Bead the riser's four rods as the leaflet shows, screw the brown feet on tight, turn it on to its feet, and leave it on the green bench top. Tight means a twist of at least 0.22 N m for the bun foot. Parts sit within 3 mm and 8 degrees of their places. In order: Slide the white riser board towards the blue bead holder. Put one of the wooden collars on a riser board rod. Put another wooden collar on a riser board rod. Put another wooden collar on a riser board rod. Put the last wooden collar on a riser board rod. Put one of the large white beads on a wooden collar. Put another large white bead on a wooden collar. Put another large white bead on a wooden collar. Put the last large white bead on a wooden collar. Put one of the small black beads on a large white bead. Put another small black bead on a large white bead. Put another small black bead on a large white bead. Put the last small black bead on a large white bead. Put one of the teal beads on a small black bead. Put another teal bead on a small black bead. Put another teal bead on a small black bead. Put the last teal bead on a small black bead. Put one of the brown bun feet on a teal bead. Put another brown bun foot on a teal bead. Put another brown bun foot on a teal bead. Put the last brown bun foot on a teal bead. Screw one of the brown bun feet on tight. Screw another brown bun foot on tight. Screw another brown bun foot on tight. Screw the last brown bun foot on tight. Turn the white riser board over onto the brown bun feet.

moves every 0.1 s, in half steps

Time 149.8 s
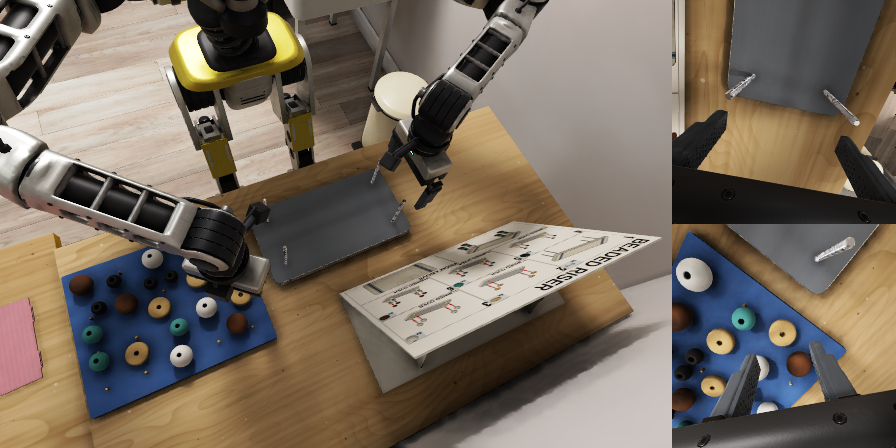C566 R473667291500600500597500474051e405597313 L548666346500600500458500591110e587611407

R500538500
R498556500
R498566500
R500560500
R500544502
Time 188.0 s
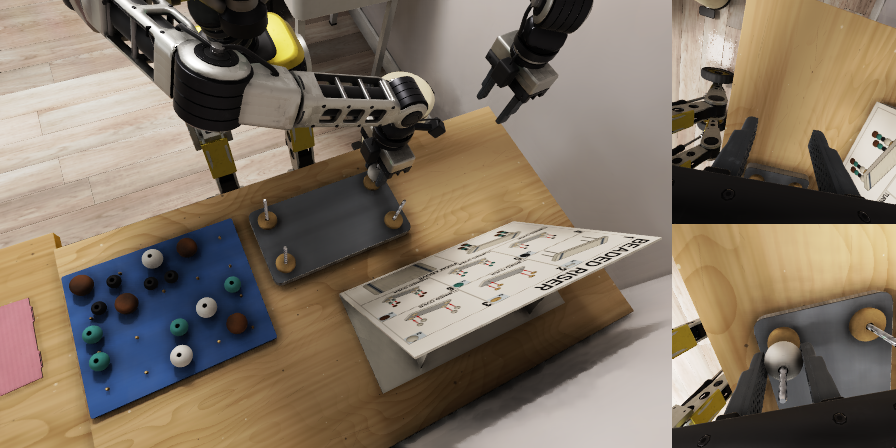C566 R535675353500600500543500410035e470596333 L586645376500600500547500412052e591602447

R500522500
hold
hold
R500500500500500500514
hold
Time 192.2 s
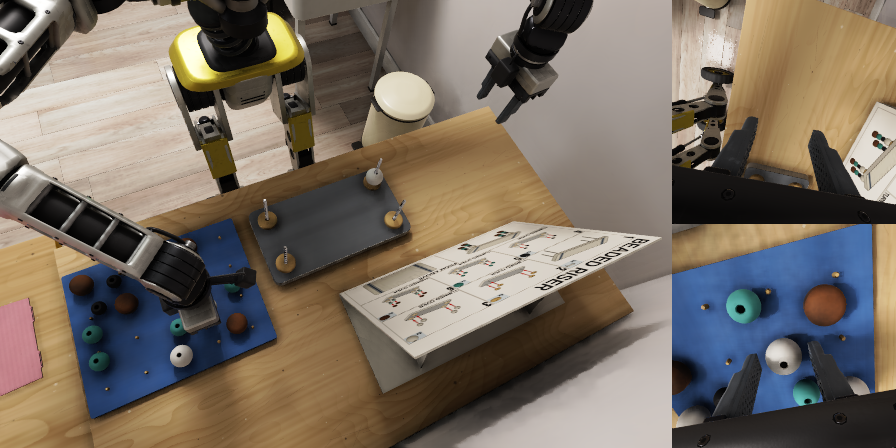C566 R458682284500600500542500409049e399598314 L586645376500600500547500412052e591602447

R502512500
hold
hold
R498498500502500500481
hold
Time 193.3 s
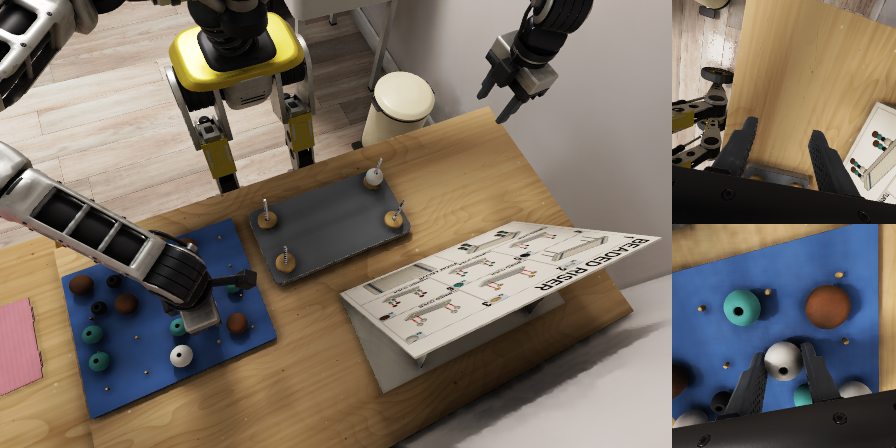C566 R458682284500600500542500409035e399598314 L586645376500600500547500412052e591602447

R511432506
R524416513
R548422526e525458499
R570440537
R579454543
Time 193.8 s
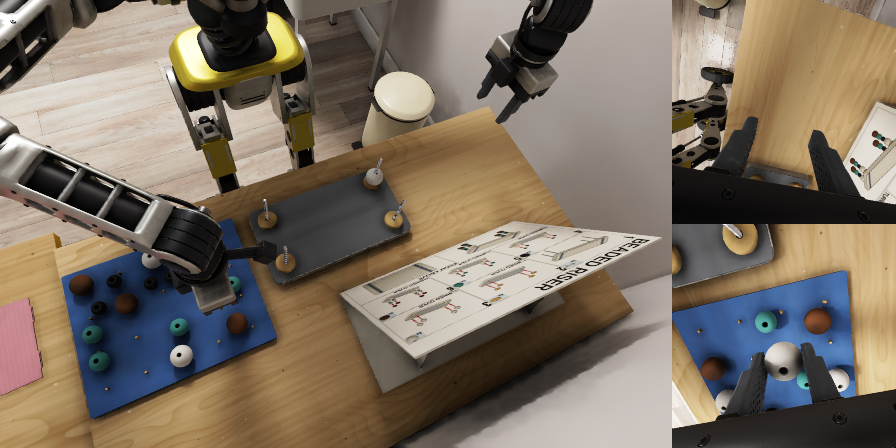C566 R468663290500600500542500409035e403589314 L586644377500600500547500412052e591602447

R580460545
R582460546
R584460546
R584462546e572476507
R584466548e573476511
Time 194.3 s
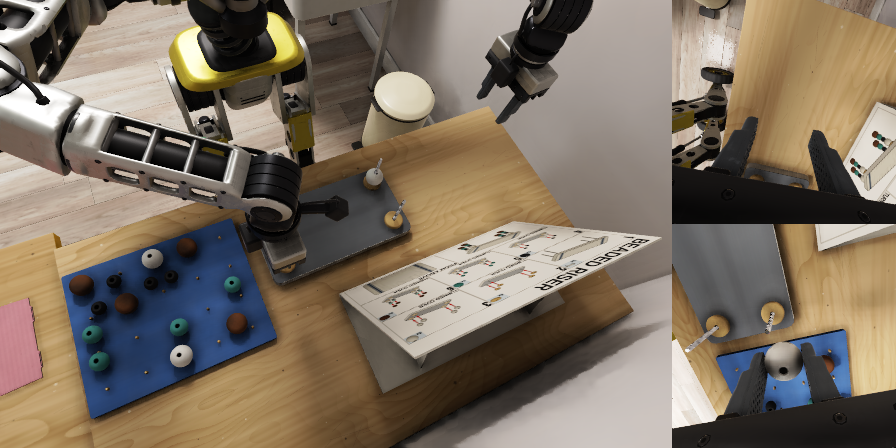C566 R491652303500600500542500409035e421583314 L586645376500600500547500412052e591602447

R586474549
R588484547
R590494549
R590502549
R590512549500498498500
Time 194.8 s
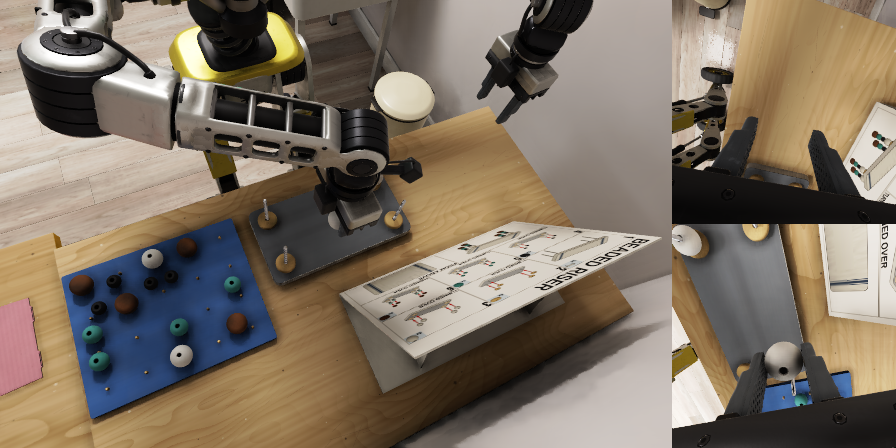C566 R516648316499600500542500409035e445582319 L586645376500600500547500412052e591602447

R588518549
R586518548
R584518546
R568514537
R546508526
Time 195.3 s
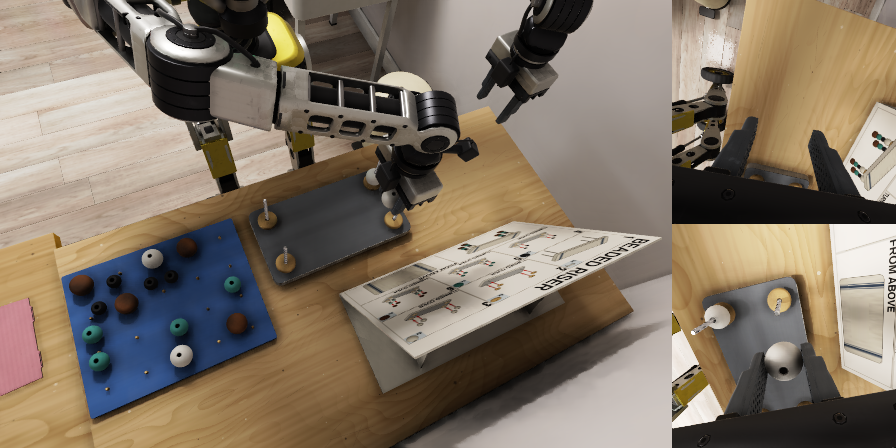C566 R538653329499600501543501410035e467589331 L586645377500600500547500412052e591602447

R522504511
hold
hold
hold
R513504505
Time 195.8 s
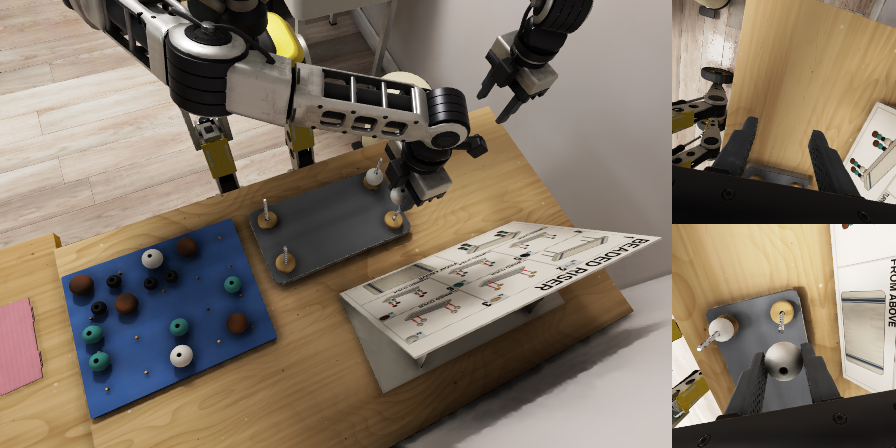C566 R541653330500600500543500410035e469590334 L586644376500600500547500412052e591602447

R525512509
R520520510
R509526504
R504536501498500500500
R502550500
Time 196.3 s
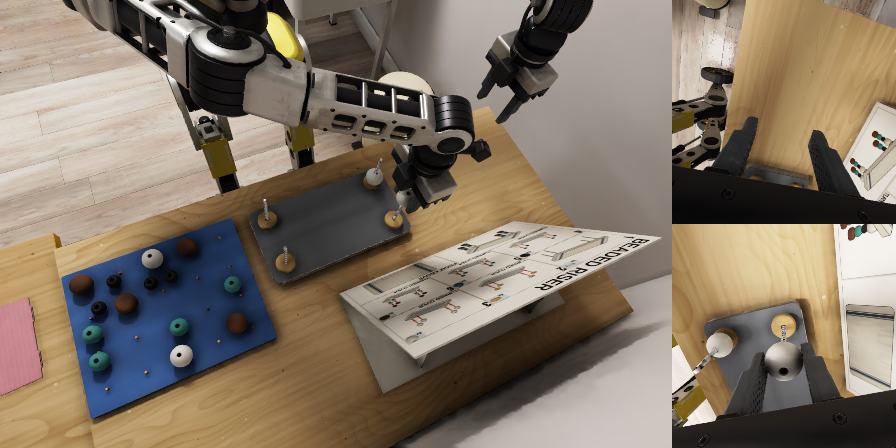C566 R545659332500600500543500410035e474595338 L586644376500600500547500412052e591602447

R500568500
R500578498
R500568500
R500546500
R500524500
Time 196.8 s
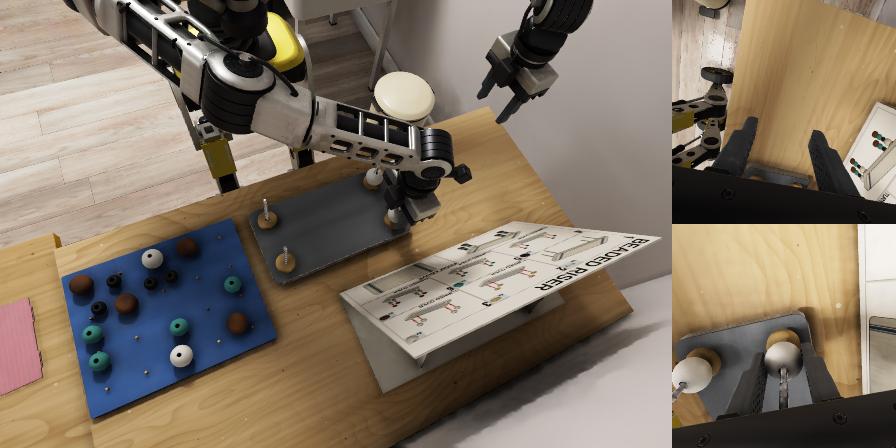C566 R545677332500600500543500410035e475605339 L586645376500600500547500412052e591602447

hold
hold
hold
R500498500500500500514
hold
hold
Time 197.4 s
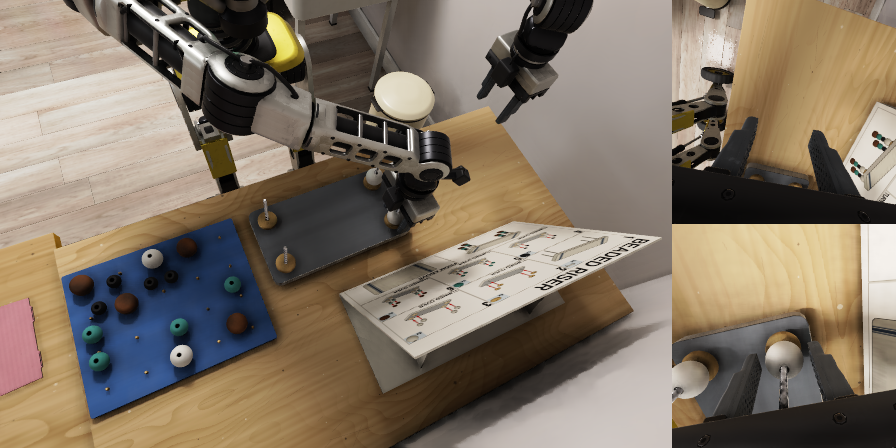C566 R545678332500600500543500410049e475605339 L586645376500600500547500412052e591602447

hold
R498488500500504500500
R498468500500510500500
R480454496500516500500
R448450487500522500500e450444447
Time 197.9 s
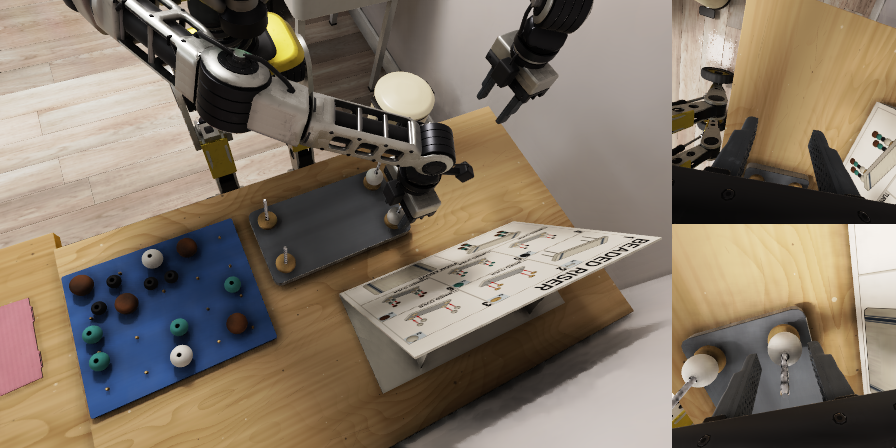C566 R543672331500600499537499407049e473601336 L586645377500600500547500412052e591602447

R421454479502524500500e426436436
R404460478502524500500
R398462479500524500500
R397462476500524502500
R399464477502524502500
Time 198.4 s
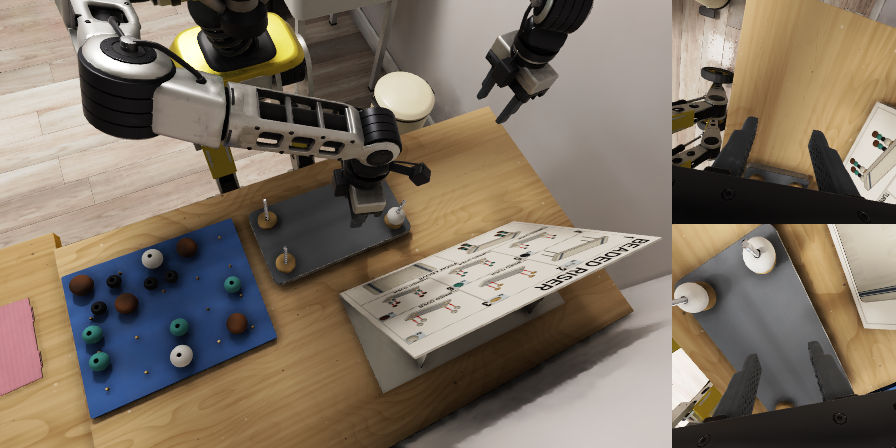C566 R518660326501600499514499401049e449585321 L586644376500600500547500412052e591602447

R399464477502524500500
R397466476502526500500
R395468476502526502500
R395476476502524502500e398472497
R393488474500524502500e397480503
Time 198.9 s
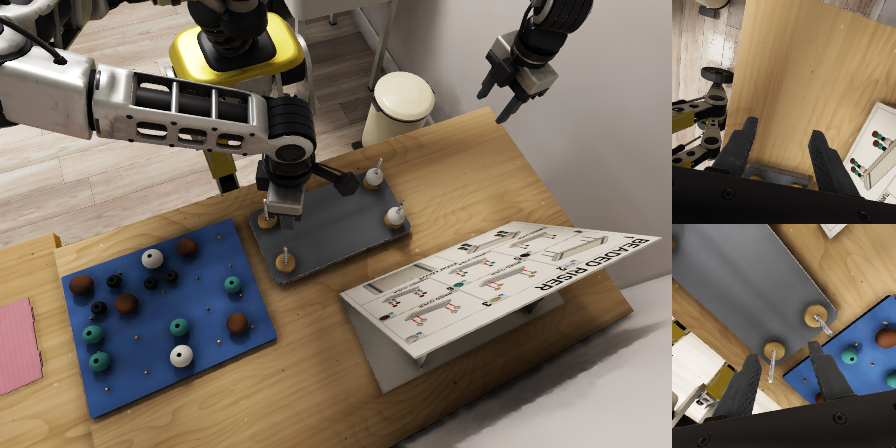C566 R490651319501600500491500400049e421576316 L586644376500600500547500412052e591602447

R393506476500524502500
R395522476502524502500
R399534477502524502500
R401544477500524502500
R402548478500524500500
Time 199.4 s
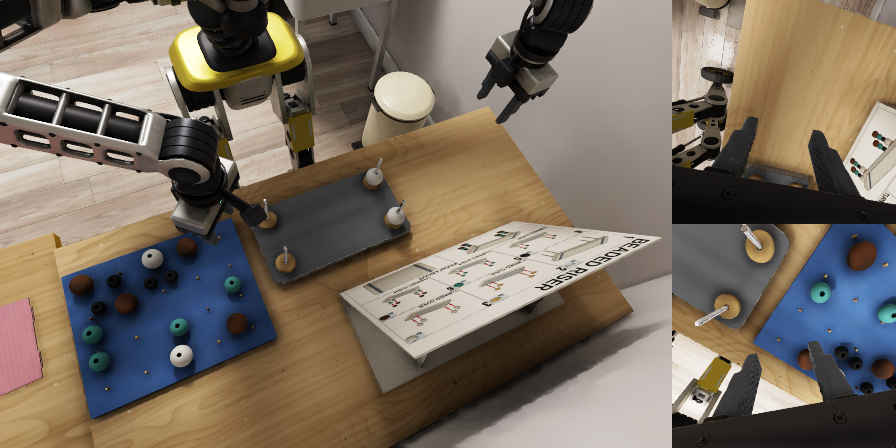C566 R461658313500600500468500405049e393580319 L586645376500600500547500412052e591602447

R404548478500524500500e411550526
R406550479500524500500e413556533
R404550478500524502500e418556540
R414542480500522502500
R436532485500518502500
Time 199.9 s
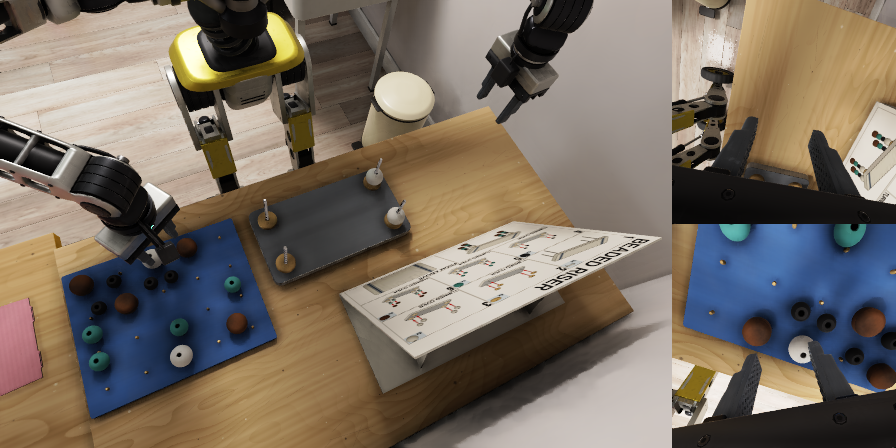C566 R436671307500600500448500415049e371594329 L586644376500600500547500412052e591602447

R463520492500512500500
R484508497500506500500
hold
hold
hold
R500508500
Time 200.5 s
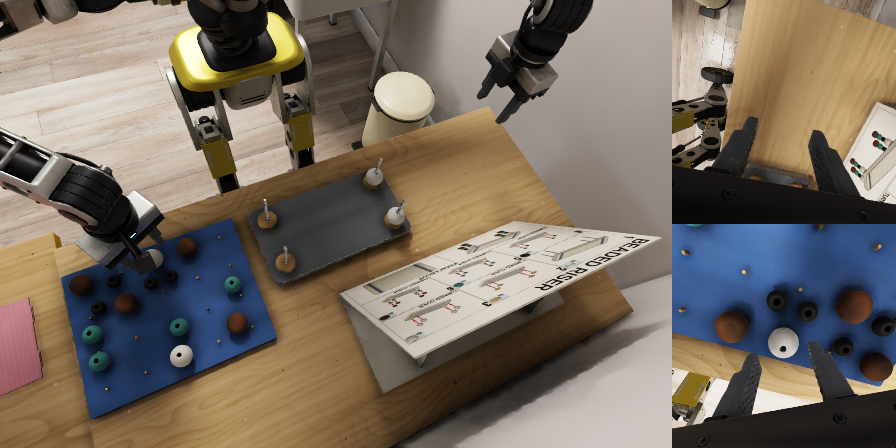C566 R431673306500600500443500418049e367596331 L586645377500600500547500412052e591602447

R502520500
R502534500
R500542500
R500536500
R500524500e503514496
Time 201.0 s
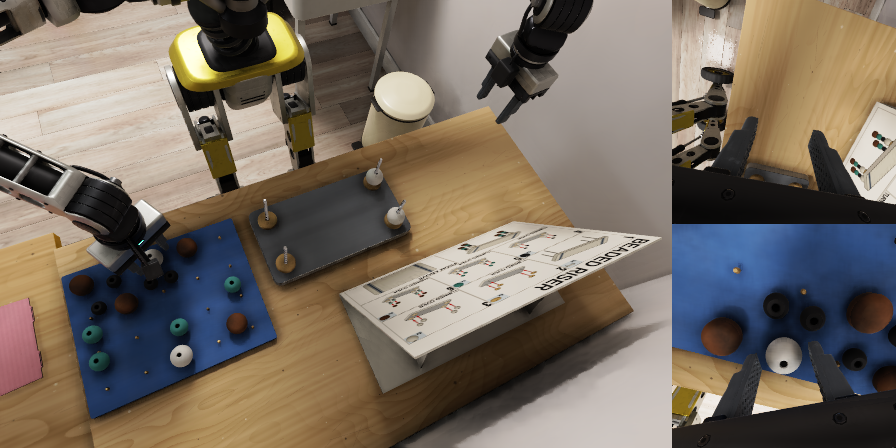C566 R431682306500600500443500418049e369598329 L586645376500600500547500412052e591602447

R502512500
R500504500
hold
R500500500500500500481
hold
hold
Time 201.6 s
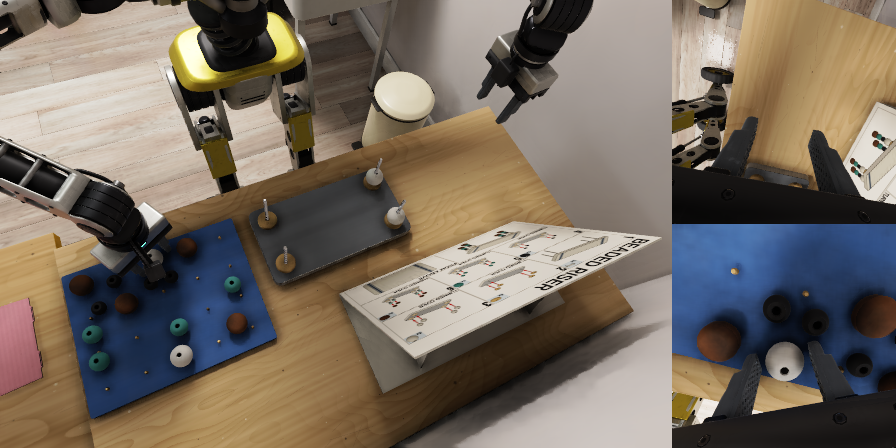C566 R431684306500600500443500418049e369599329 L586644376500600500547500412052e591602447

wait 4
R500500500500500500495
hold
hold
R500480500
R502458500500498500500
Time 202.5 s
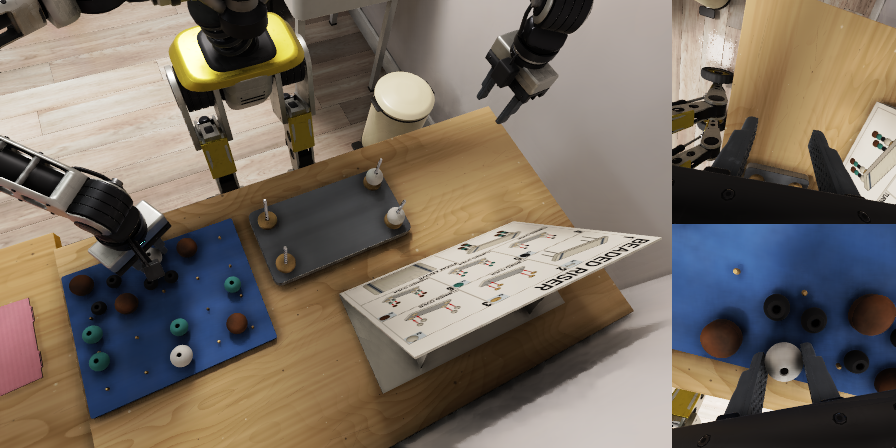C566 R431681306500600500443500418034e369599329 L586645376500600500547500412052e591602447

R511434504500486500500
R526420512500470502500
R552430523500458502500
R575450532500452500500
R586466536502450500500e566470457
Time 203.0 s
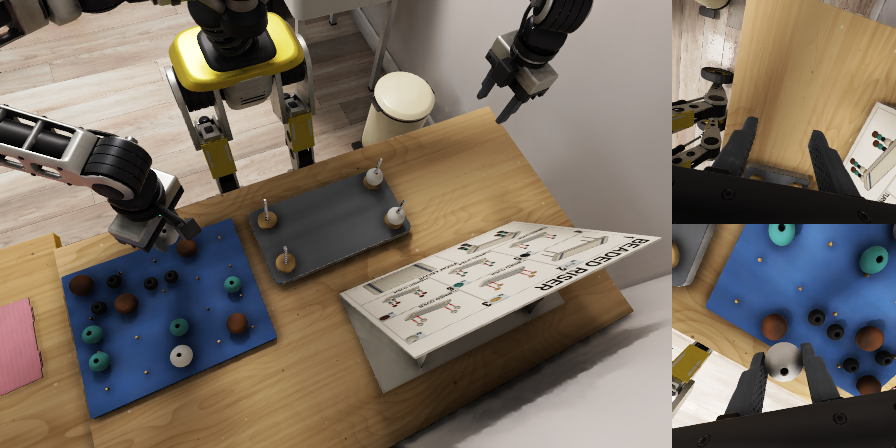C566 R444663312500600499474499403034e374593326 L586645377500600500547500412052e591602447

R588472539502450500500e578466457
R590472539500450500500
R590472539500450498500
R588474539500450498500
R584474538500450498500
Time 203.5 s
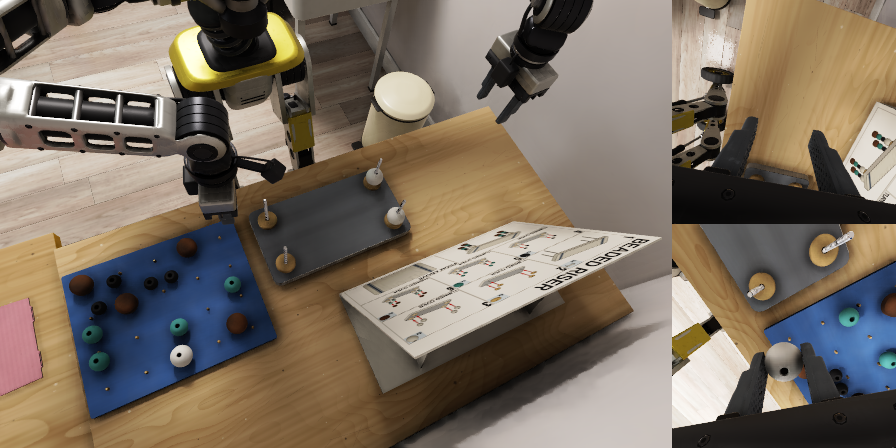C566 R469656322500600499522500403034e397586316 L586644376500600500547500412052e591602447

R567480530502456500500
R547486520502464500500
R523494509500480498500
R505498503
hold
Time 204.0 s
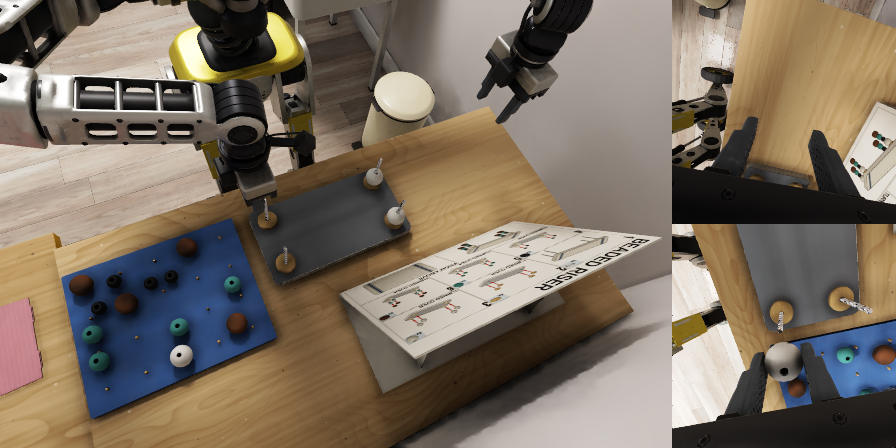C566 R477653326500600500543500410034e408584314 L586644376500600500547500412052e591602447

R500500500500500500500
R502500500
R513506505
R524512511
R521518508e527500497
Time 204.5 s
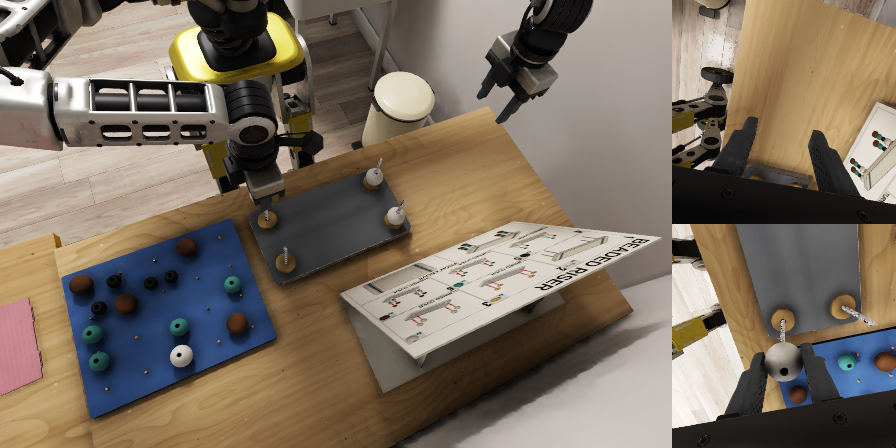C566 R481655328500600500543500410034e411585314 L586645376500600500547500412052e591602447

R511526504
R504536503
R500550500
R500568500
R500580500
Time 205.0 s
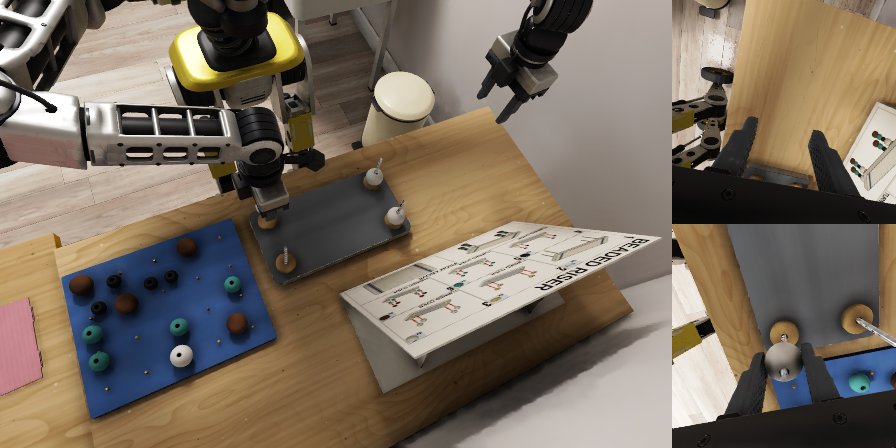C566 R482669328500600500543500410034e415590312 L586645377500600500547500412052e591602447

R500568500
R500546500
R500522500
hold
hold
R498500500500500500515
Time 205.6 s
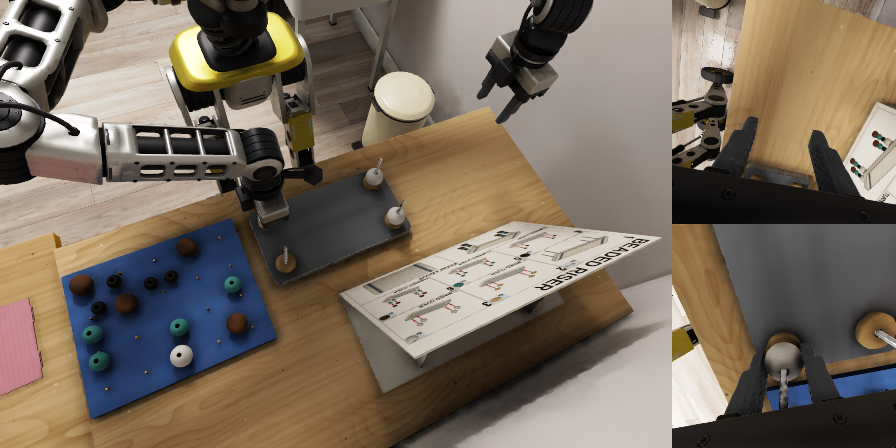C566 R482678328500600500543500410034e417596312 L586645376500600500547500412052e591602447

hold
R500500500
hold
R500496500
R500476500500494500500
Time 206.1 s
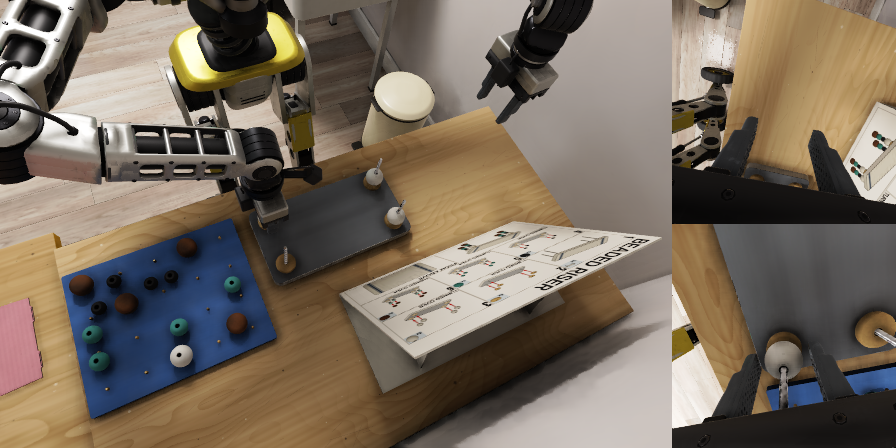C566 R481677328500600500543500410049e416596312 L586645376500600500547500412052e591602447

R500452498500486500500
R496424491500482500500e482454507
R490404480500480500500
R480402459500480500500
R471414441500478500500
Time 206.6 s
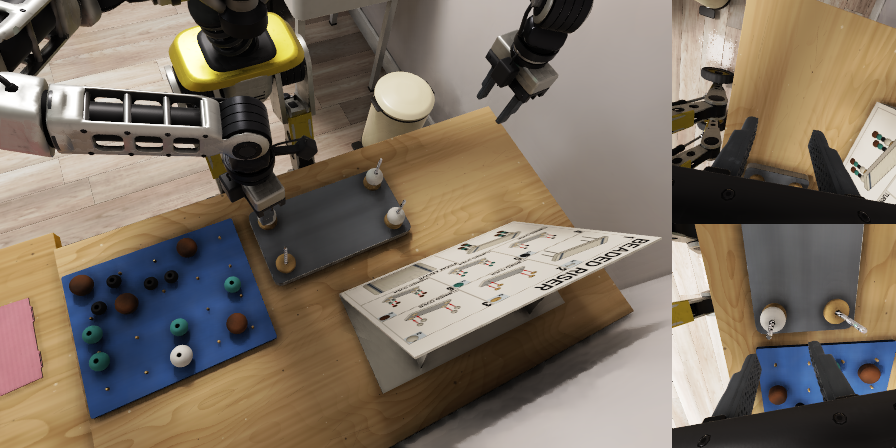C566 R478654321500600500559499419049e409586314 L586645377500600500547500412052e591602447

R463440423500478502500
R458468409500478502500
R454500405502478500500
R454526405500480500500
R454544407498480502500e482522500
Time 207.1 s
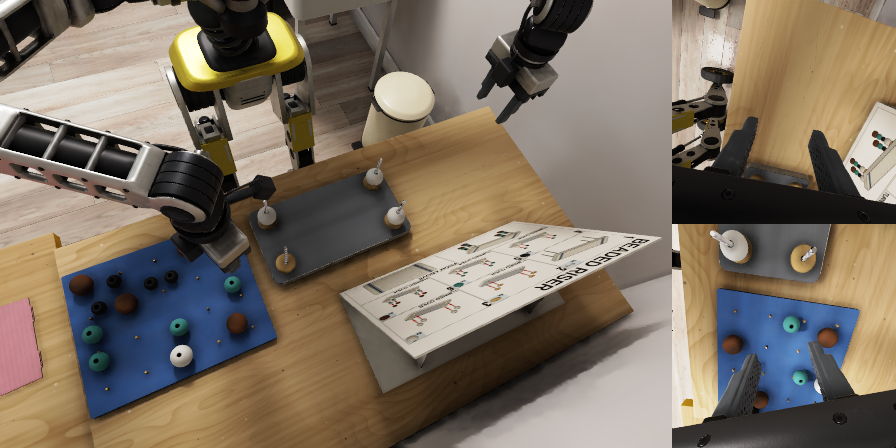C566 R466652297500600500574500433049e398587316 L586644376500600500547500412052e591602447

R457554411500478502500
R459558414500478500500
R459560414498478500500
R459558414498478500500
R462556417498478500500
